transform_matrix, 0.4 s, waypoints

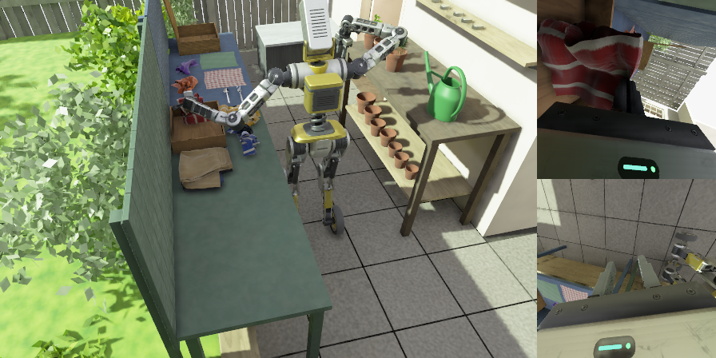R 385 -251 1135, 26 -1 -97, -91 -34 -24, 40. L 322 680 988, 94 2 -35, 35 1 94, 4. Base. Camera -1727 569 2112, 74 -12 -66, -19 -98 -3
right matrix: 0.326 -0.909 0.259 0.385 -0.941 -0.339 -0.007 -0.251 0.094 -0.241 -0.966 1.135; gripper: 0.040
left matrix: -0.022 0.346 0.938 0.322 1.000 0.008 0.021 0.680 0.000 0.938 -0.346 0.988; gripper: 0.004
base: 0.000 0.000 0.000

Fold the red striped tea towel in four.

left matrix: -0.022 0.346 0.938 0.295 1.000 0.009 0.020 0.679 -0.002 0.938 -0.347 0.970; gripper: 0.006
